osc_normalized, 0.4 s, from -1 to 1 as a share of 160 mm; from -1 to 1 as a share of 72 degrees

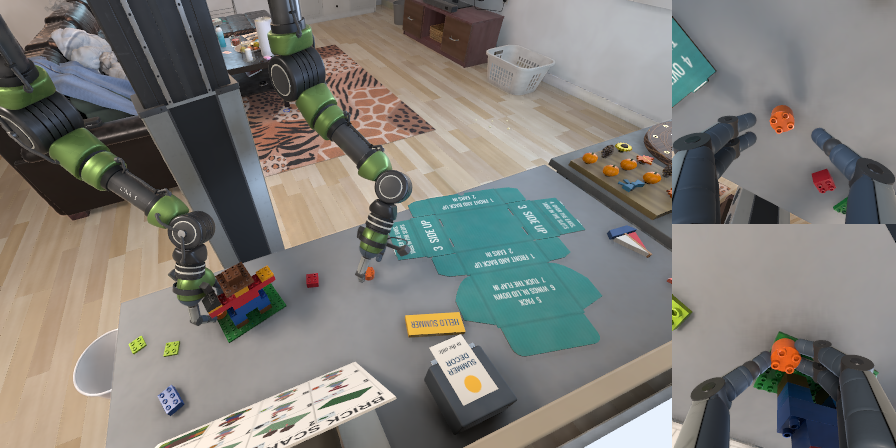R 275 -172 31, 7 8 -99, -55 84 3, 23, tips 0 -20 144, 12 20 146, -12 19 146. L 395 205 49, -10 -5 -99, 46 -89 0, 60, tips 0 39 146, 12 -38 147, -12 -38 147. Base. Camera 783 -97 735, -60 33 -73, 54 84 -6

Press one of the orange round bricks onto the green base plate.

[-0.006, -0.001, -0.042, 0.000, 0.000, 0.000, 0.88, 0.000, 0.000, 0.000, 0.000, 0.000, 0.000, 0.000, 0.000, 0.000, 0.000, 0.000, 0.000, 0.000, 0.000, 0.000, 0.04, 0.000, 0.000, 0.000, 0.000, 0.000, 0.000, 0.000, 0.000, 0.000, 0.000, 0.000, 0.000]
